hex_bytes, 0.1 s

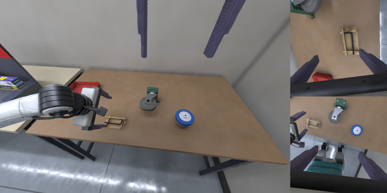R 68 83 216, 0 100 0, 100 0 0, 128. L -194 402 288, 7 87 49, -12 50 -86, 128. Base. Head 0 46. Camera 521, 0 72 69, 100 0 0

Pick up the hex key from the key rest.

8008008008008008000007F581A810800800800500800800800800800
